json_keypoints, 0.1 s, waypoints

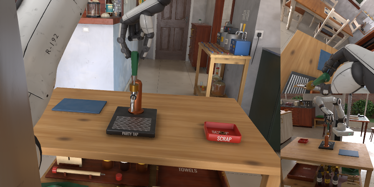R 537 -363 291, 1 -1 -100, 64 77 0, 30, tips 21 41 176, 33 92 178, 9 92 178, -14 57 94, -30 56 84. Camera -264 -118 443, 89 -30 -34, -31 -95 3
{"arm": {"points": [536.6, -361.8, 411.2, 521.4, -382.6, 291.4, 553.6, -343.8, 291.1], "thumb": [21.1, 40.7, 176.4], "index": [33.3, 92.4, 178.0], "middle": [9.1, 92.2, 177.6], "ring": [-13.9, 57.5, 93.9], "little": [-30.0, 55.6, 84.3]}}

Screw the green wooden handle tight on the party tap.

{"arm": {"points": [538.4, -363.1, 409.4, 528.2, -382.3, 289.3, 547.7, -342.8, 289.4], "thumb": [21.1, 44.6, 176.4], "index": [33.3, 90.5, 177.9], "middle": [9.1, 88.4, 177.6], "ring": [-14.0, 57.5, 93.5], "little": [-30.3, 56.3, 83.8]}}
